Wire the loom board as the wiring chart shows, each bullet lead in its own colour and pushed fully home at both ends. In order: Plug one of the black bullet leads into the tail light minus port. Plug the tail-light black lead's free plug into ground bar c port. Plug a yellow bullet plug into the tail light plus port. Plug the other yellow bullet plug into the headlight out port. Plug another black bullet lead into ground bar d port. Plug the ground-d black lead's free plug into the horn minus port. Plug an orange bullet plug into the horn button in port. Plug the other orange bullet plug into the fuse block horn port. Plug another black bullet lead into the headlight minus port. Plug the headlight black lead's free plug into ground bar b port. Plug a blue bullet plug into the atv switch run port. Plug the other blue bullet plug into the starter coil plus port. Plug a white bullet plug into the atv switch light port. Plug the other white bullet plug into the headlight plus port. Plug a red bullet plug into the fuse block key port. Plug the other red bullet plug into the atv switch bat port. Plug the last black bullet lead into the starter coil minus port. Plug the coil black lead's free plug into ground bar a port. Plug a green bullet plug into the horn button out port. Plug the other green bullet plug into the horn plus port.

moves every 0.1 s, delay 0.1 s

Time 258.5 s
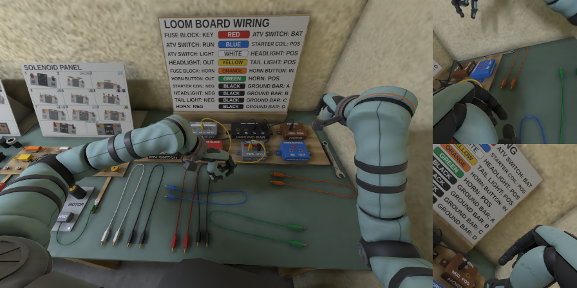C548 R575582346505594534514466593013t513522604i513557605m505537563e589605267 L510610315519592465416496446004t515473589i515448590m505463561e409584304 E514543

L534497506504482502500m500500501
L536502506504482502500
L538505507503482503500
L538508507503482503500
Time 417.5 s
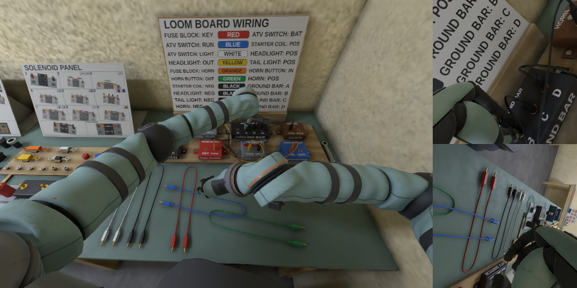C548 R501601310492566575410527467012t514522590i514557591m506536563e596576283 L533622384496600502469501405000t511470604i513453606m505462552e467575318 E514543

L499494499t505470486i506531483
Lt505468484i507532481
Lt505467483i507533480
hold
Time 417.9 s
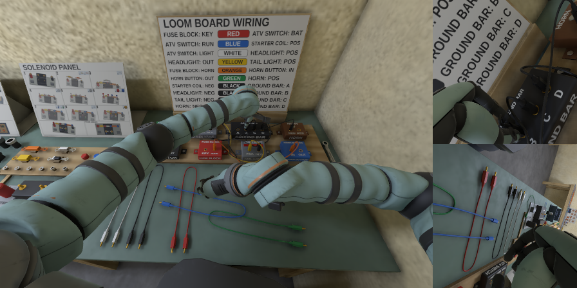C548 R501601309492566575410527467012t514522590i514557591m506536563e595576282 L533621383495600502469500405001t511471605i514454606m505462552e466574317 E514543

hold
Lt505470486i506530483m500500501
Lt503484493i503515492m500501504
Lt502501499i500497498m500503507
Lt501507500i498490499m500501506
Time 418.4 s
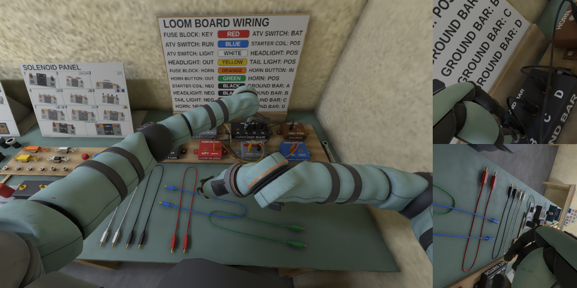C548 R501601309492566575410527467012t514522590i514557591m506536563e595576282 L533621383495600502469501405001t512471605i516453606m505463554e466574317 E514543

Lt501508500i496489499m500500505
Lt501507500i497489500m500499504
Lt501503500i499496500m500500502
Lt500501500i499500500m500500502
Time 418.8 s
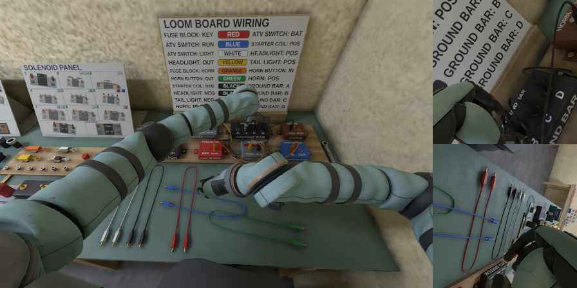C548 R501601309492566575410527467012t514522590i514557591m506536563e596576283 L533620383495600502469501405013t513479604i513442605m505464561e466574317 E514543

Lt500499500i500502500
hold
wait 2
L499495499
L499490499
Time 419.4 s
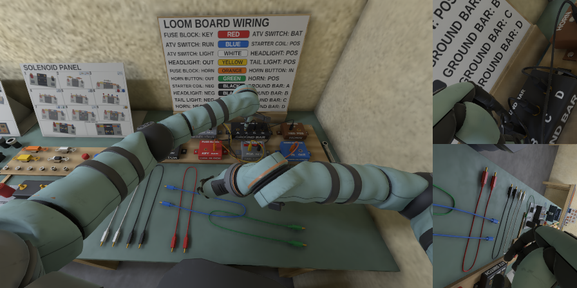C548 R501601309492566575410527467012t514522590i514557591m506536563e596576283 L533620383495600502469501405012t513478604i513443605m505464562e466574317 E514543

L500484498
L500479498
L499475498
L499473498
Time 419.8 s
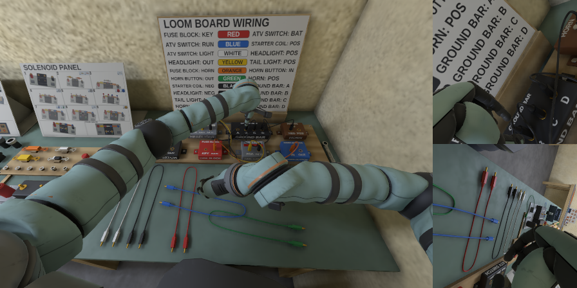C548 R501601309492566575410527467012t514522590i514557591m506536563e596576283 L533614383495600502469501405012t513478604i513443605m505464562e466572318 E514543

L498471494e496486505
L494466487
L490467478
L487472470
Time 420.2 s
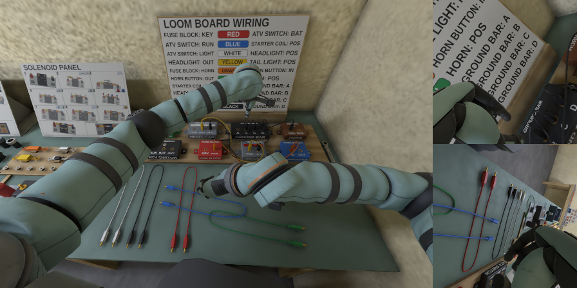C548 R501601309492566575410527467012t514522590i514557591m506536563e595576283 L532602381495600503469501405012t513478604i513443605m505464562e462567320 E514543

L489481474
L494491487
hold
hold
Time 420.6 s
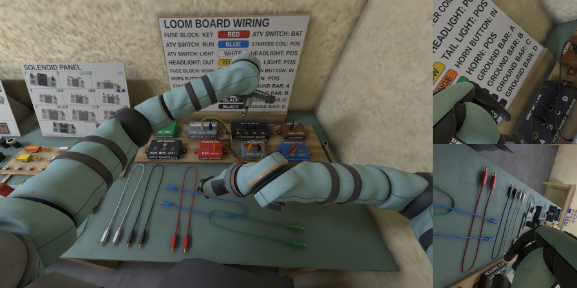C548 R501601309492566575410527467012t514522590i514557591m506536563e596576283 L528594372496600503469501405012t513478604i513443605m505464562e455567321 E514543

hold
hold
B500501501
B499506509
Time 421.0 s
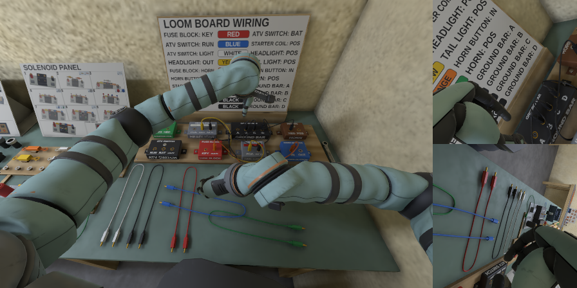C548 R501601309492566575410527467012t514522590i514557591m506536563e596576283 L528594372495600502469501405012t513478604i513443605m505464562e455566321 E514543

B497515523
B495526538
B493536552
B491542562
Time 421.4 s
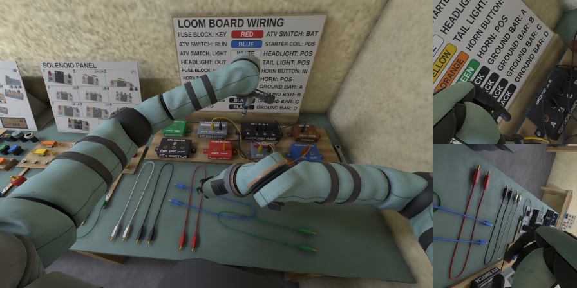C548 R500601309491566575409526467012t514522590i514557591m506536563e592576283 L527594372495600502469501405012t513478604i513443605m505464562e451567322 E514543

B489545567
B489546568
B490543565
B491538557
